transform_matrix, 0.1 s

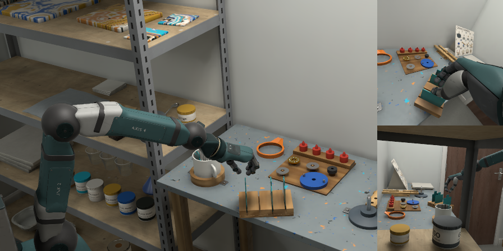R 629 -39 137, 28 29 -92, 84 -53 8, 12, tips 15 33 124, 23 60 125, 6 60 125. Base. Camera -123 -1326 1074, 37 81 -46, 88 -46 -10
matrix: 0.466 0.841 0.275 0.629 0.793 -0.535 0.292 -0.039 0.393 0.082 -0.916 0.137; gripper: 0.012; thumb: 0.015 0.033 0.124; index: 0.023 0.060 0.125; middle: 0.006 0.060 0.125
base: 0.000 0.000 0.000

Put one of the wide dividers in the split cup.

matrix: 0.468 0.839 0.276 0.629 0.794 -0.537 0.286 -0.043 0.389 0.085 -0.917 0.133; thumb: 0.015 0.032 0.124; index: 0.024 0.061 0.125
